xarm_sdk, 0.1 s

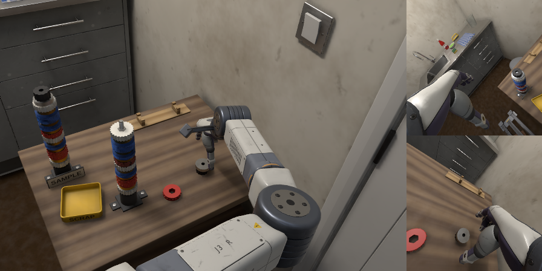R 618 -538 85, 0 0 -100, 100 6 0, 71, tips 15 -11 123, 16 105 124, 6 44 78, -10 40 66, -21 39 59. L 625 -8 417, 0 0 -100, -100 0 0, 96, tips 15 12 123, 21 -106 124, 4 -106 125, -13 -107 122, -28 -104 102. Base. Camera -76 -297 828, 69 -23 -68, -25 -97 7
right.set_servo_cartesian([617.8, -538.2, 85.2, -180.0, 0.0, 93.3])
right.set_gripper_position(624)
right.move_thumb(15.4, -10.9, 123.0)
right.move_index(15.8, 105.1, 124.0)
right.move_middle(6.3, 44.0, 77.7)
right.move_ring(-9.6, 40.2, 65.8)
right.move_little(-21.1, 39.4, 59.2)
left.set_servo_cartesian([624.8, -7.7, 417.5, 180.0, 0.0, -90.0])
left.set_gripper_position(850)
left.move_thumb(15.1, 12.0, 123.1)
left.move_index(21.1, -105.7, 124.2)
left.move_middle(4.0, -106.2, 125.3)
left.move_ring(-12.5, -106.9, 121.5)
left.move_little(-28.1, -104.4, 102.2)
base.move(0.0, 0.0, 0.0)

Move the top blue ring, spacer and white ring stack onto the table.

right.set_gripper_position(629)
right.move_thumb(15.5, -11.2, 123.3)
right.move_index(15.4, 106.0, 123.6)
right.move_middle(6.3, 43.7, 75.4)
right.move_ring(-9.7, 40.8, 65.3)
right.move_little(-21.7, 39.4, 58.5)
base.move(-0.1, -0.1, 0.0)
